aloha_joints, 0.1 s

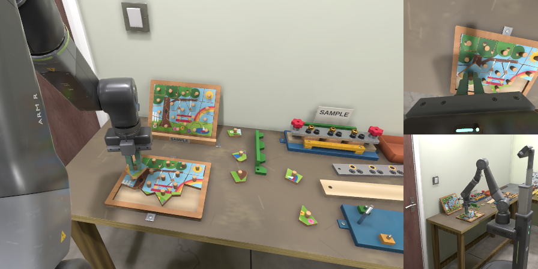R joints -19 36 106 1 38 3, 455 68 870, 0 1 -100, 26 -96 -1, 11. Torso joints 449. Base. Camera 27 -186 1331, 79 12 -60, 16 -99 2
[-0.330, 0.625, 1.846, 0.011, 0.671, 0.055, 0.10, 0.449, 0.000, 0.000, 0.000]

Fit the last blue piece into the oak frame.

[-0.236, 0.612, 1.880, -0.002, 0.648, 0.129, 0.00, 0.449, 0.000, 0.000, 0.000]
